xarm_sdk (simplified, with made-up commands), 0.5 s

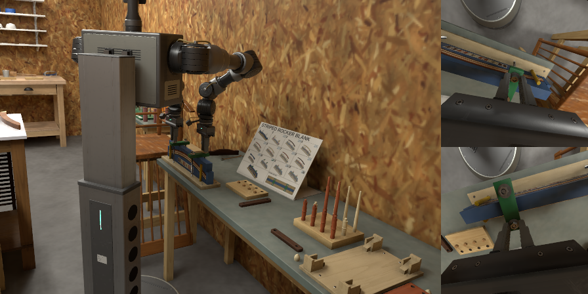R 407 -161 153, 0 0 -100, 63 78 0, 20. L 493 62 154, 0 0 -100, 51 86 0, 20. Base. Camera -1223 -903 667, 89 36 -27, 39 -92 5
right.set_servo_cartesian([407.3, -161.0, 153.4, -180.0, 0.1, 141.2])
right.set_gripper_position(153)
left.set_servo_cartesian([492.8, 61.9, 153.6, 179.8, -0.2, 149.3])
left.set_gripper_position(154)
base.move(0.0, 0.0, 0.0)

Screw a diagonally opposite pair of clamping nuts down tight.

right.set_servo_cartesian([406.7, -162.0, 153.4, -179.9, 0.1, 141.0])
right.set_gripper_position(0)
left.set_servo_cartesian([493.3, 61.6, 153.1, 179.8, -0.2, 149.3])
left.set_gripper_position(0)
